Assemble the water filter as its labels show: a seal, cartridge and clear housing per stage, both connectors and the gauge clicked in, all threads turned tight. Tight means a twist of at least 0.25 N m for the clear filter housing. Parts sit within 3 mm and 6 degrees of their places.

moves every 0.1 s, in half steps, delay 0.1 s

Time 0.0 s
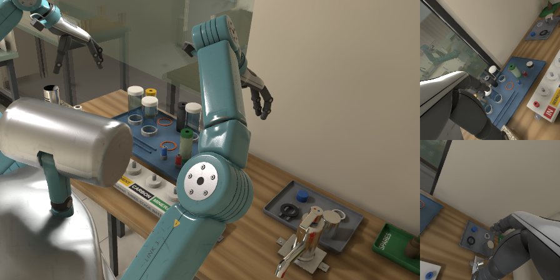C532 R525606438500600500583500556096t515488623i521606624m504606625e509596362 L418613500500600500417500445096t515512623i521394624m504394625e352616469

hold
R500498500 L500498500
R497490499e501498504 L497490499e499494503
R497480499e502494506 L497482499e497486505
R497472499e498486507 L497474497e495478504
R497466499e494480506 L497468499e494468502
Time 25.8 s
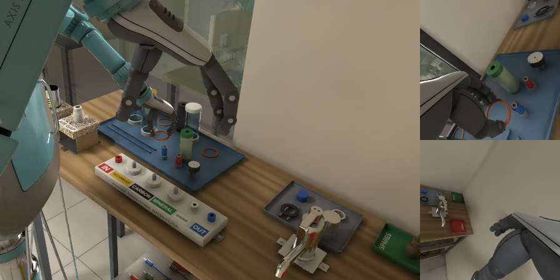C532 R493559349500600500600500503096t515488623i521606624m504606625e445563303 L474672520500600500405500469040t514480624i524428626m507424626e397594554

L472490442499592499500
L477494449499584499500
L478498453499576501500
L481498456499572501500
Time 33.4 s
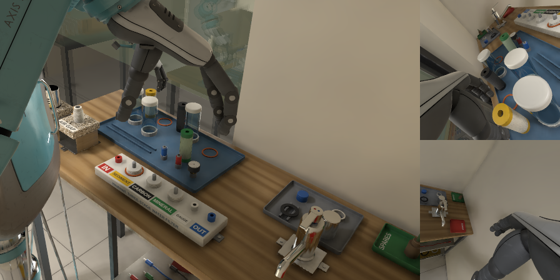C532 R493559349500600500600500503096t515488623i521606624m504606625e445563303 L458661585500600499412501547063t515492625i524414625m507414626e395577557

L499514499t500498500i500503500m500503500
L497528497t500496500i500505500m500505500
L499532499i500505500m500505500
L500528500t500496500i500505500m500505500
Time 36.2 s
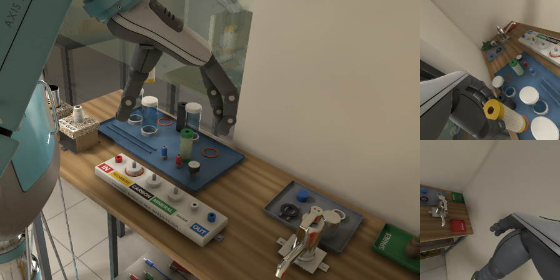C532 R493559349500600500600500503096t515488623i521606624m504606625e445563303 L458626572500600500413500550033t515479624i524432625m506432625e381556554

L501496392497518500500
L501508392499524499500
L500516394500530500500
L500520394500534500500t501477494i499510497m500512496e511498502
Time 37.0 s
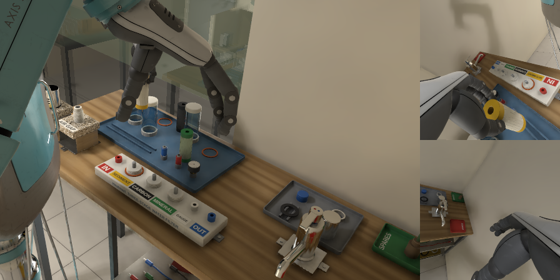C532 R493559349500600500600500503096t515488623i521606624m504606625e445563303 L458630528500600500443500582033t515479624i524432625m506432626e381553553

L501536398500556500500
L500540400500560500500
L501542401500562500500
L502546404500564500500
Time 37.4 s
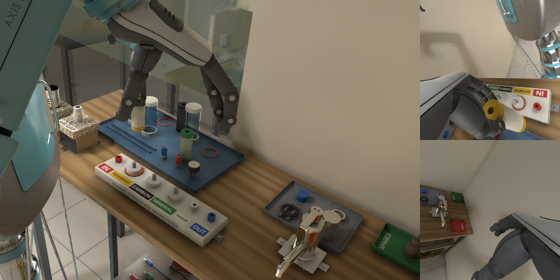C532 R493559349500600500600500503096t515488623i521606624m504606625e445563303 L458639506500600500481500598033t515479624i524432625m506431626e392567557

L500548408500566500500t501480495i498509498m500511496
L500546424500558500500t501478494i498510497m500512495
L501542446500540500500t502475493i498512497m500513495
L500530470500522500500t502474493m500514495
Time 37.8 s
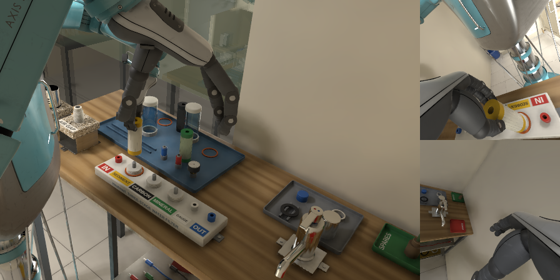C532 R493559349500600500600500503096t515488623i521606624m504606625e445563303 L458648489500600500524500597033t515479624i524432625m506432626e408592553

L500514489500510500500t501477494i499511497m500512495
Lt501482496i499508498m500510497
hold
hold
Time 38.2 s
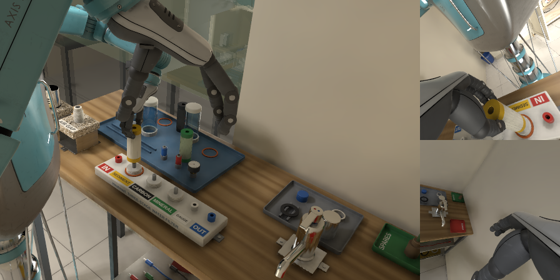C532 R493559349500600500600500503096t515488623i521606624m504606625e445563303 L458651487500600500531500595033t515479624i524432625m507432626e412597550

L500502497
L501506496
L501508496
L501510496
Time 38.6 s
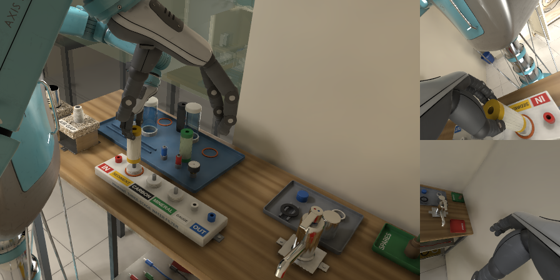C532 R493559349500600500600500503096t515488623i521606624m504606625e445563303 L458652486500600500531500595033t515479624i524432625m507431626e413598550

L500512497
L500512500
L500510500
L500512500
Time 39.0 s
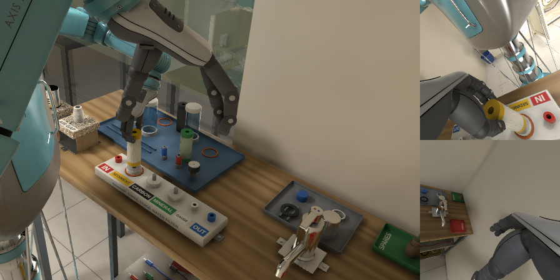C532 R493559349500600500600500503096t515488623i521606624m504606625e445563303 L458654486500600500531500595033t515479624i524432625m507431626e413599549

L500512500
L500512500
L500512500
L500512500
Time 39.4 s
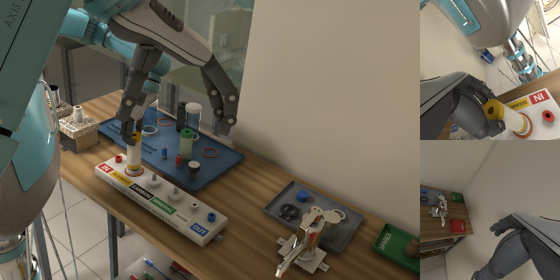C532 R493559349500600500600500503096t515488623i521606624m504606625e445563303 L458657486500600500531500595033t515479624i524432625m507431626e413600549

L500510500
hold
Lt501480496i498509498m500511496
Lt502478494i498510497m499512495
Lt502475493i498512497m499513495
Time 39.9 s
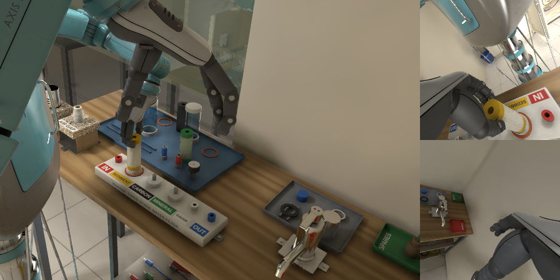C532 R493559349500600500600500503096t515488623i521606624m504606625e445563303 L458658486500600500531500595033t515480624i524432625m507431626e413601549

hold
Lt501488498i499505499m500506498
L500500500t500501500i500499500m501500500
L500498500t500501500m501499500
Lt500502500i500498500m501498500
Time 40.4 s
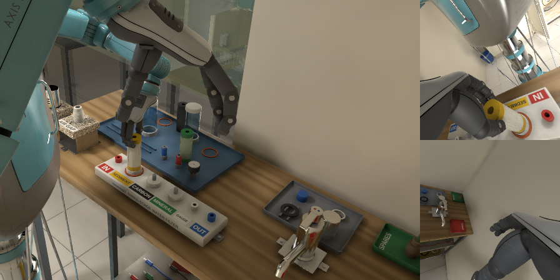C532 R493559349500600500600500503096t515488623i521606624m504606625e445563303 L458658485500600500531500595034t515480624i524431625m506431625e413601549

L501484501i500498500m500498500
L500462500t500503500i500497500m500497500
L499450504500498500500t500508500i500491500m500489500
L498454511500492500500t500512500i500486500m500485500
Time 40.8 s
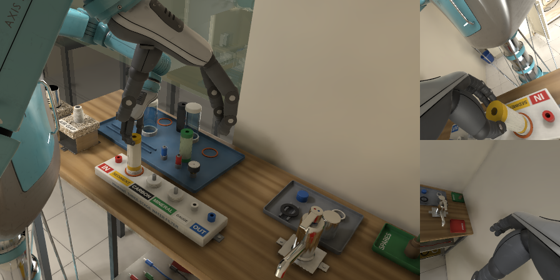C532 R493559349500600500600500503096t515488623i521606624m504606625e445563303 L458654486500600500531500595039t515483624i524428625m507429626e413599549

L494464536499478501500t500515500i500482500m500482500
L490476567499458501500t500510500
L486484593499442501500t500505500
L483490604500432500500
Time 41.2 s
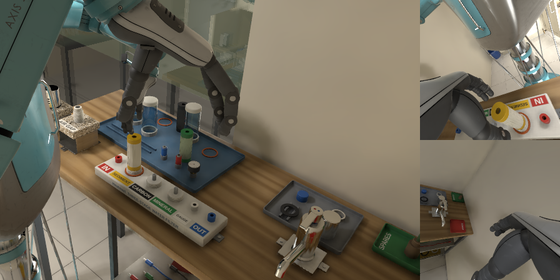C532 R493559349500600500600500503096t515488623i521606624m504606625e445563303 L457647493500600500515500599072t515497625i524410625m507410626e405589554

L483496610500428500500
L485498614500428500500
L486502615501426499500
L485504614501426499500
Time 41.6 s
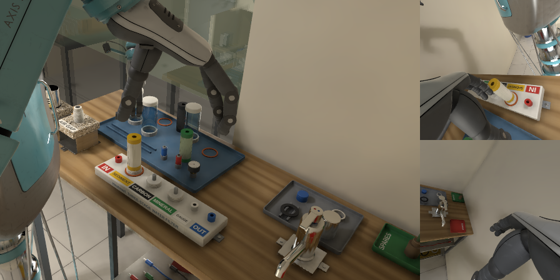C532 R493559349500600500600500503096t515488623i521606624m504606625e445563303 L454645515500600499465501594076t515499625i524408625m507408626e390561556

L484506615500426500500
L482506614500428500500e447492490
L484510613501428501500e444508492
L482514611501428501500e454514493
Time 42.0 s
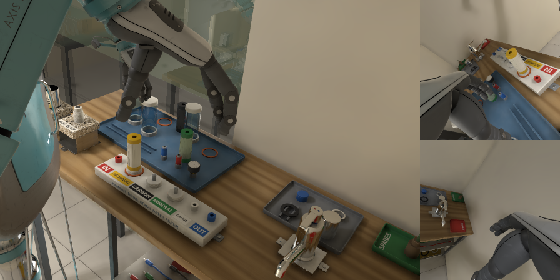C532 R493559349500600500600500503096t515488623i521606624m504606625e445563303 L450646540500600499422501563076t515499625i524408625m507408626e380552553

L482518608500430500500e466516496
L483522607500432500500e477516498
L487524588500442500500e493514502
L491528560501460501500e504514504
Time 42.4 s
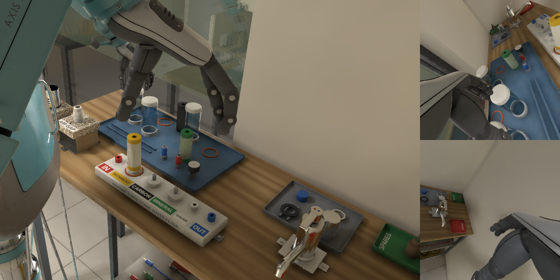C532 R493559349500600500600500503096t515488623i521606624m504606625e445563303 L447650563500600499401501516076t515499625i524408625m507408626e372556552

L496520531501478501500
L498510511
hold
hold
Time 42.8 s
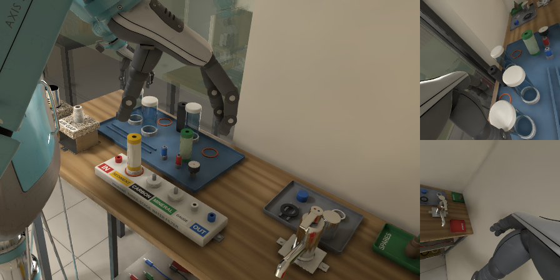C532 R493559349500600500600500503096t515488623i521606624m504606625e445563303 L446654571500600499400500496076t515499625i524408625m507408626e372558553

hold
L501516499t500497500i500504500m500503500
L501528499t500496500i500505500m500505500
L501532501t500496500i500505500
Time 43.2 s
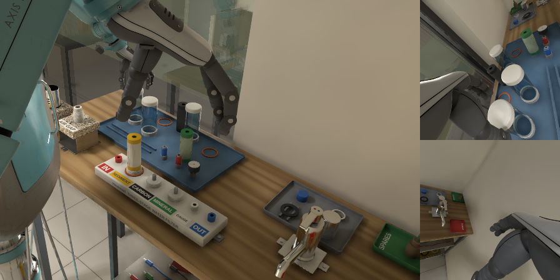C532 R493559349500600500600500503096t515488623i521606624m504606625e445563303 L445656571500600499400500497073t515497625i524410625m507409626e373559553

L500528500t500496500i500505500m500505500
L500520500t500496500i500505500m500505500
L500512500t500496500i500505500m500505500
Lt500496500i500505500m500505500
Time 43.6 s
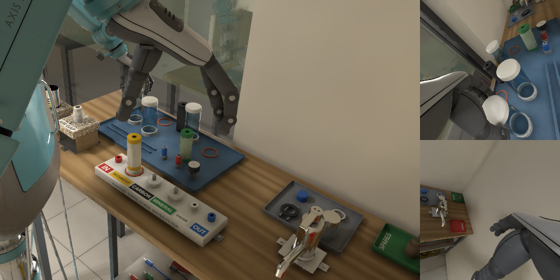C532 R493559349500600500600500503096t515488623i521606624m504606625e445563303 L446661571500600500400500496062t515493625i524417625m507416626e374563554

Lt500496500i500505500m500506500
Lt500496500i500505500m500506500
Lt500496500i500505500m500506499
Lt500495500i500502500m500503499
Lt501480497i499508499m499509497
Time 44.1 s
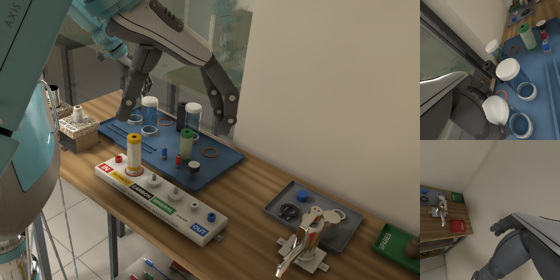C532 R493559349500600500600500503096t515488623i521606624m504606625e445563303 L446661571500600500400500497053t515490625i524422625m507422626e374563554

Lt502466493i498514498m499515496
Lt503463491i498517497m499517495
L500500500t503462490i498520496m500520494
L500490500
L500470500
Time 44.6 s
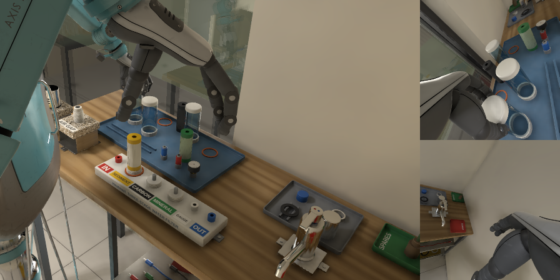C532 R493559349500600500600500503096t515488623i521606624m504606625e445563303 L446661571500600500400500497049t515487624i524423625m506423625e374563554

L500444500
L499418501
L499400499
L500394497500502500500
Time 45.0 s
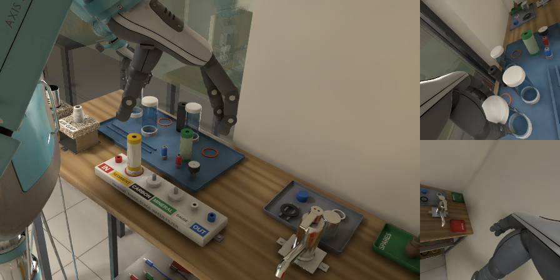C532 R493559349500600500600500503096t515488623i521606624m504606625e445563303 L446651571500600500400500497049t515487625i524423625m507423625e372556552

L504400484500508500500
L506408467499518499500
L509420446499530499500
L511432426500540500500
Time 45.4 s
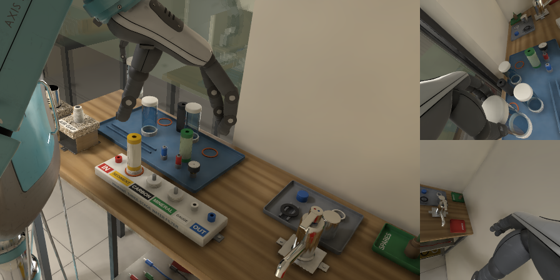C532 R493559349500600500600500503096t515488623i521606624m504606625e445563303 L446630568500600500400500503049t515487625i524423625m507423625e366545546

L512448410500548500500e491492492
L514460402500552500500e499500499
L517470399499554499500e507508507
L517478396497556500500
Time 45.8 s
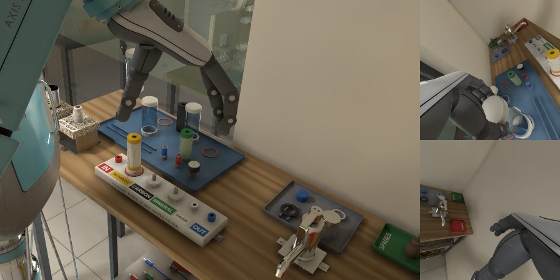C532 R493559349500600500600500503096t515488623i521606624m504606625e445563303 L448618550500600500406500535049t515487625i524423625m507423625e363543544

L515484395497556500500
L517490393500556500500
L517496393500558500500
L517500393499558499500
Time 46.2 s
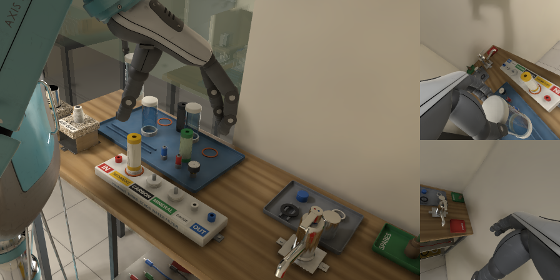C532 R493559349500600500600500503096t515488623i521606624m504606625e445563303 L452615528500600500428500569049t515487625i524423625m507423625e368547548

L515504395499556499500
L515508395500556500500
L515514395499556501500
L517520399497554500500
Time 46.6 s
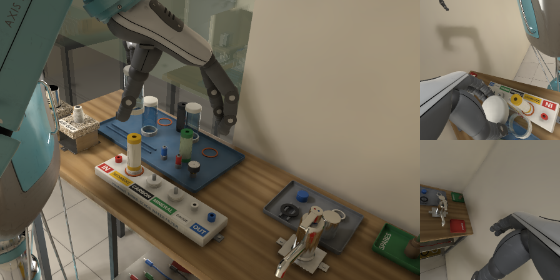C532 R493559349500600500600500503096t515488623i521606624m504606625e445563303 L455615506500600501462500593049t515487625i524423625m507423625e383558555

L513524415499544499500
L509526440499530499500
L504520466499516499500
hold
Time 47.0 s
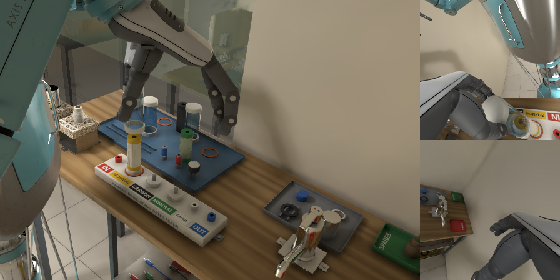C532 R493559349500600500600500503096t515488623i521606624m504606625e445563303 L458620488500600500493500600049t515487625i524423625m507423625e403580556

L500502497500502500500
hold
hold
L503502497502500504500
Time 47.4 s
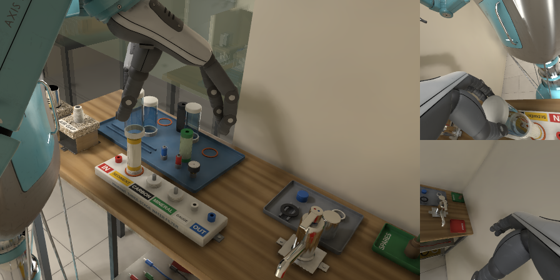C532 R493559349500600500600500503096t515488623i521606624m504606625e445563303 L458622487501600500497500600049t515487625i524423625m507423625e406582555

L504506496502500507500
L503514497
L501520499
L499532499
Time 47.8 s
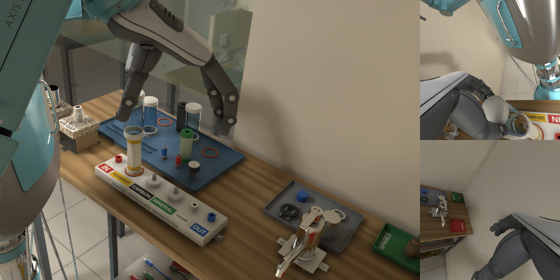C532 R493559349500600500600500503096t515488623i521606624m504606625e445563303 L458623486497600500497500600049t515487625i524423625m507423625e408584554

L499544499
L500558500
L500568500
L500568500
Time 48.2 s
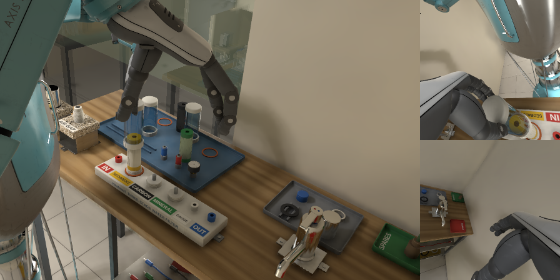C532 R493559349500600500600500503096t515488623i521606624m504606625e445563303 L458632486497600500497500600049t515487625i524423625m507423625e407586554

L500562500
L500550500
L500540500
L500528500
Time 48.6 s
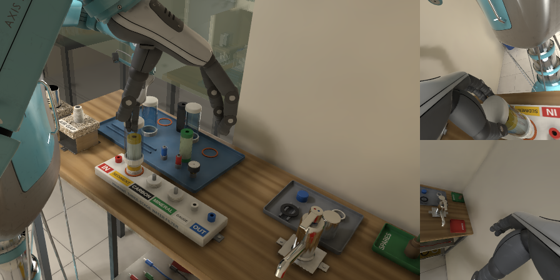C532 R493559349500600500600500503096t515488623i521606624m504606625e445563303 L458645486497600500497500600049t515487625i524423625m507423625e407590553

L500522500
L500518500
L500514500
L500508500
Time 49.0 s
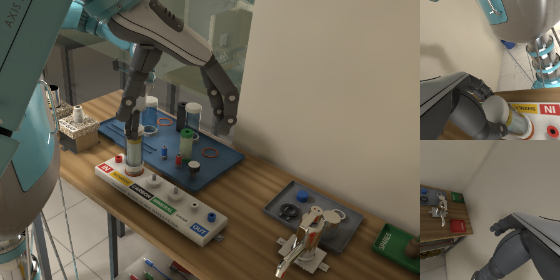C532 R493559349500600500600500503096t515488623i521606624m504606625e445563303 L458650486497600500497500600049t515487625i524423625m507423625e407593553

hold
hold
L501500499500528500500
L499500499500558500500
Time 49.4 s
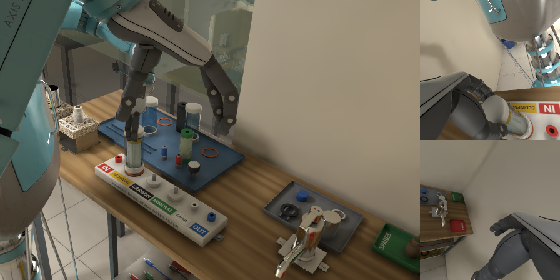C532 R493559349500600500600500503096t515488623i521606624m504606625e445563303 L458652486498600501498499600049t515487625i524423625m507423625e407593553

L499500499500582500500
L497502497500596500500
L496502499500602500500
L496502499501604499500t501462489m499518495
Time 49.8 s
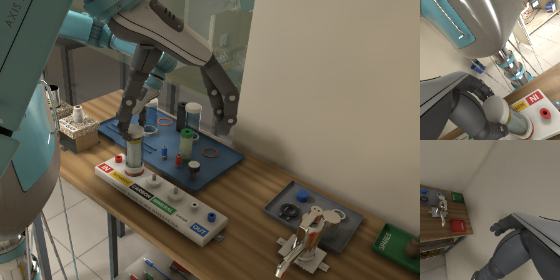C532 R493559349500600500600500503096t515488623i521606624m504606625e445563303 L458652486499600501556499583049t516487625i524423625m507423625e417602547

L496500499503606500500e576502456
L496500499503606500500e578470466
L497500500500606500500e575448471
L497500500500604500500e570440472
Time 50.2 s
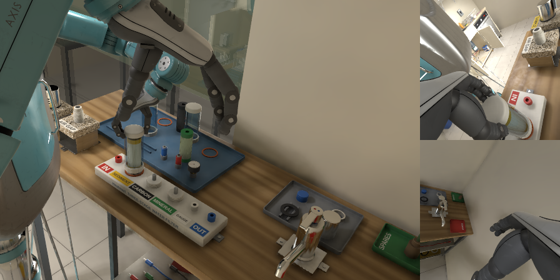C532 R493559349500600499600500503096t515488623i521606624m504606625e445563303 L458652486501600502597498523049t516488624i524424625m506424625e433602538

L497500500500604500500e565432470
L497500500501598499500e558432469
L497500500500564500500
L497500500e512480492
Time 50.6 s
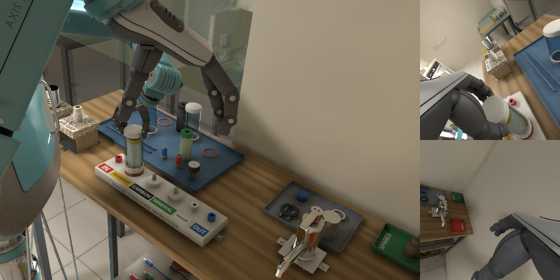C532 R493559349500600500600500503096t515488623i521606624m504606625e445563303 L458652486503600502589498454049t516487624i524424625m506424625e446589532

L497500500500504500500
hold
hold
L496500499500488500500t500480497i499510498m500509498e499490504
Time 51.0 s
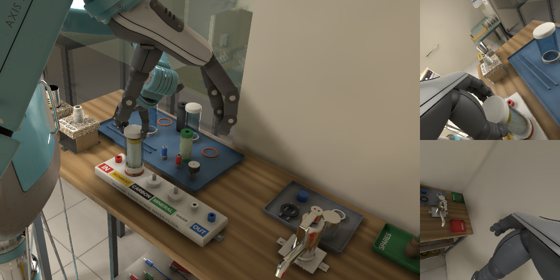C532 R493559349500600500600500503096t515488623i521606624m504606625e445563303 L458652487502600502587499450049t516487624i524424625m506424625e448587531

L496502499500474500500t500501500i500501500m500501500e499486504
L497502497500450500500i500499500m500499500
L498500496499426499500t500501500i500498500m500498500
L500500497499404499500i500497500m500497500e462496538
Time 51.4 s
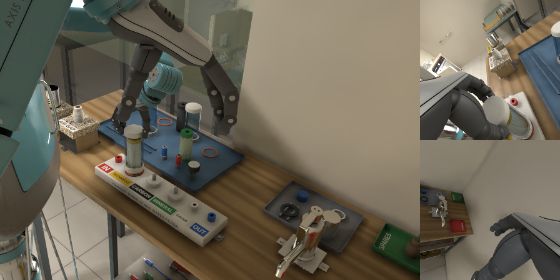C532 R493559349500600500600500503096t515488623i521606624m504606625e445563303 L457652486502600502596499474053t515491624i524423626m506423626e447585532

L501502499499388499500t501501500i500497500m500497500
L503502500500380494500t501505500i500492500m500492500
L501502501505378488500
L500502500509380487500t500502500m500494500
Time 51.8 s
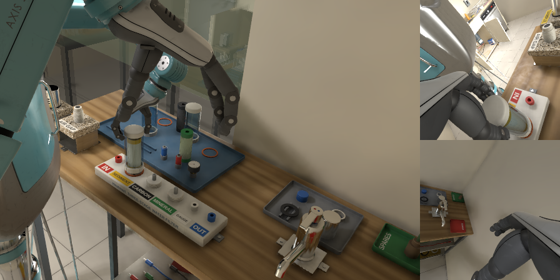C532 R493559349500600500600500503096t515488623i521606624m504606625e445563303 L458652486503600504586496551062t515494624i524417626m506417626e437585542

L501502499511380488500t500499500
L504502498514382491500
L504502498515384495500
L503502497514390499500
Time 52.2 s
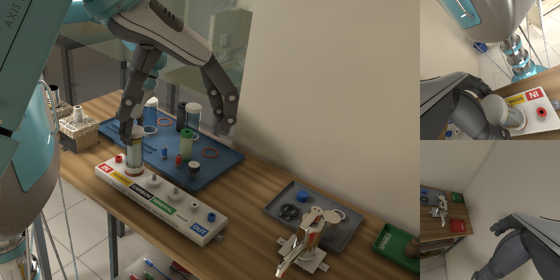C532 R493559349500600500600500503096t515488623i521606624m504606625e445563303 L458653486501599517517483597066t516494624i524414625m506413626e420583551

L503502500513394501500
L503502500513394504500
L504504501512392508500t500499500
L506504503512388511500e518502495
